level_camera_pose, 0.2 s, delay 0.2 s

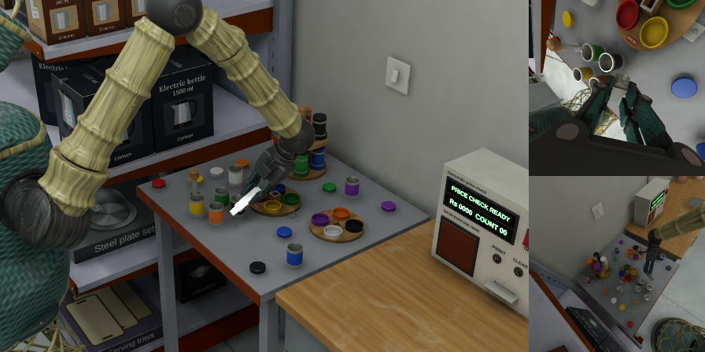R -19 1108 1769, -47 86 22, 67 51 -54, 21. Base. Camera 1223, 0 51 86, 100 -1 0
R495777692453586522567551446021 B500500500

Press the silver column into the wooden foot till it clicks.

R501775696458586530582550472000
